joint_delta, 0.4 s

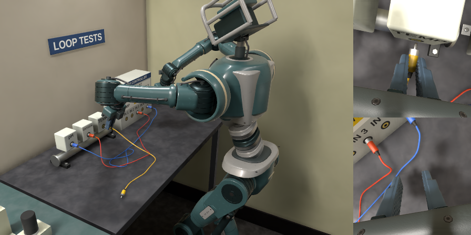R joints 108 25 -121 103 -104 65 -82, 517 -115 933, 39 -10 -91, -27 -96 -1, 30. L joints 95 41 -112 96 -111 62 -109, 560 211 895, 39 6 -92, 13 -99 0, 12. Torso joints 392. Base. Camera -452 1035 1524, 54 -73 -42, -80 -60 2

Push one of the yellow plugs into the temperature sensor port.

L500499501496502499496488 B500500500
